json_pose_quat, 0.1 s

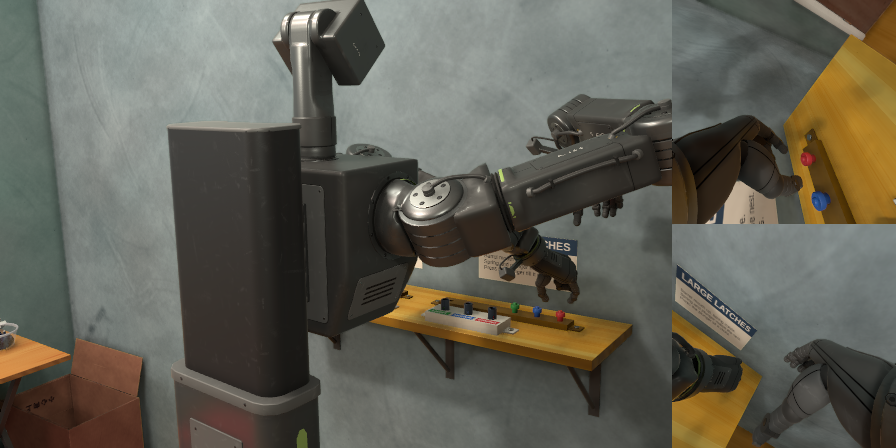R 535 -217 237, 0 0 -100, 100 0 0, 81, tips 13 -10 103, 18 89 104, 3 90 105, -11 90 102, -24 88 86. L 575 -143 59, 47 22 -85, -42 91 0, 21, tips 12 -16 104, 12 -63 106, 5 -37 60, -8 -34 54, -18 -33 49. Camera -734 -759 504, 72 66 -20, 67 -74 -3
{"right": {"position": [0.535, -0.217, 0.237], "rotation": [0.001, -0.707, -0.707, 0.001], "gripper": 0.081, "thumb": [0.013, -0.010, 0.103], "index": [0.018, 0.089, 0.104], "middle": [0.003, 0.090, 0.105], "ring": [-0.011, 0.090, 0.102], "little": [-0.024, 0.088, 0.086]}, "left": {"position": [0.575, -0.143, 0.059], "rotation": [0.265, -0.207, 0.940, 0.060], "gripper": 0.021, "thumb": [0.012, -0.016, 0.104], "index": [0.012, -0.063, 0.106], "middle": [0.005, -0.037, 0.060], "ring": [-0.008, -0.034, 0.054], "little": [-0.018, -0.033, 0.049]}}

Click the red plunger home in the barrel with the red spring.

{"right": {"position": [0.534, -0.216, 0.237]}, "left": {"position": [0.578, -0.145, 0.055], "rotation": [0.277, -0.199, 0.938, 0.057], "middle": [0.005, -0.037, 0.062], "ring": [-0.009, -0.034, 0.055], "little": [-0.018, -0.032, 0.049]}}
